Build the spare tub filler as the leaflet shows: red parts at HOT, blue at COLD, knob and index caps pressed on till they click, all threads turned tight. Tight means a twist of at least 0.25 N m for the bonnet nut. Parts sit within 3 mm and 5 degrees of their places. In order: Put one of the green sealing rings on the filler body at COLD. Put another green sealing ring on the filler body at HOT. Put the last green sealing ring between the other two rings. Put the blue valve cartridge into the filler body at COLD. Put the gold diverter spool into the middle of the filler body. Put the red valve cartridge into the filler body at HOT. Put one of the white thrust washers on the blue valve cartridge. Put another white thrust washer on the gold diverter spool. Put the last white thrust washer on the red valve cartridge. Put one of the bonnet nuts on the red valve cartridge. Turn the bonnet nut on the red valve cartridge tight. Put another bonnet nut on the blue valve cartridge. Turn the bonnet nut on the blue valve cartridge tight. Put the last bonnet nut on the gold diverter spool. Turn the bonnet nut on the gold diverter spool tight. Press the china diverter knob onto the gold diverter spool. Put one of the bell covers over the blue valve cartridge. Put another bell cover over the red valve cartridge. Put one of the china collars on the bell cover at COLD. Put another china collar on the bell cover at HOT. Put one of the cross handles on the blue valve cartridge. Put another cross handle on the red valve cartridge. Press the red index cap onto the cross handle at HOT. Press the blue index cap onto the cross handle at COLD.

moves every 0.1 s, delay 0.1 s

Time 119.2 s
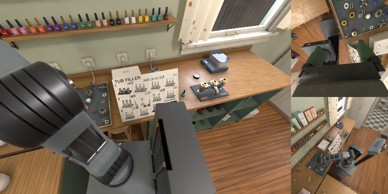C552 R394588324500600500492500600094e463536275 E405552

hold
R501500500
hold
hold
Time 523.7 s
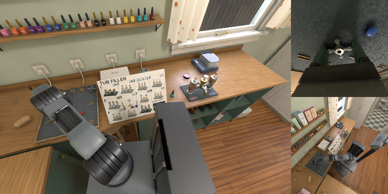C552 R353684365500600500557500582066e411594317 E405552

R500500500500500500490
R500500500500500500490
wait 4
R503492501
R507482503500501500500
R518471508500502500500
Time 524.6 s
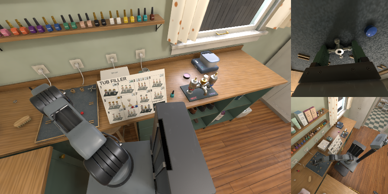C552 R353683365500600500557500582065e411593317 E405552

R530465512500503499500
R538460515499504500500
R541457516499504500500
R543455517500505499500
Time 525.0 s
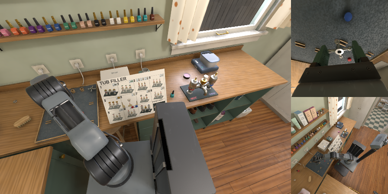C552 R364669369500600500561500579065e419579318 E405552

R543455518500505499500
R543455517500504500500
R543455518500504500500
R543455517500505499500
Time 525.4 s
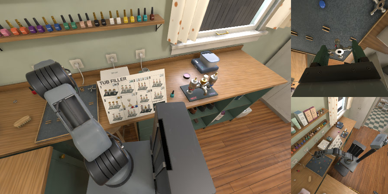C552 R380652376500600500565500576065e431564316 E405552

R543455517500505499500
R543455517500504499500
R543455518499504500500
R542456518499504500500
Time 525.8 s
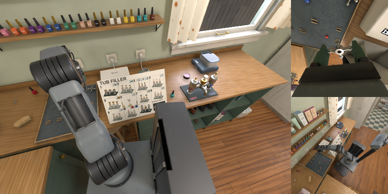C552 R401631384500600500571500571065e442555314 E405552

R540458517500504500500
R535464514500504499500
R528471511500503499500
R519480508
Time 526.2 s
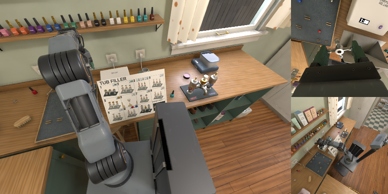C552 R416615390499600500574501567065e450552313 E405552

R512487505500501500500
R505494502500501500500
R501498501
hold
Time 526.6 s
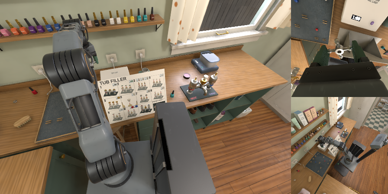C552 R423607393500600499576501565065e453552314 E405552

hold
B498500500
B492500500
B482500500
